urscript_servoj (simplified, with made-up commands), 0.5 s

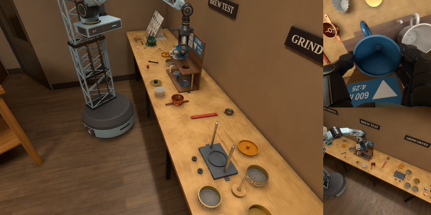R joints -7 56 29 72 -29 61 -87, 816 316 1121, -1 -4 -100, -61 79 -2, 99, tips 0 -64 176, 30 51 178, 0 58 178, -30 48 178. Torso joints 709. Base. Camera 1692 -919 1738, -52 58 -63, 75 67 0
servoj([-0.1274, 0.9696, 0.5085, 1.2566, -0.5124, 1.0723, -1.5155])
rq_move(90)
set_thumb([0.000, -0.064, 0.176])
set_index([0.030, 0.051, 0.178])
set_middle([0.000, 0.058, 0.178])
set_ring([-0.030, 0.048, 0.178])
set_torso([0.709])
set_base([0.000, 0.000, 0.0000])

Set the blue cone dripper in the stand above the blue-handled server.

servoj([-0.1239, 1.0504, 0.4606, 1.1422, -0.5042, 1.0788, -1.4586])
rq_move(114)
set_thumb([0.000, -0.047, 0.176])
set_index([0.030, 0.039, 0.177])
set_middle([0.000, 0.048, 0.178])
set_ring([-0.030, 0.038, 0.177])
set_base([0.000, 0.000, -0.0001])
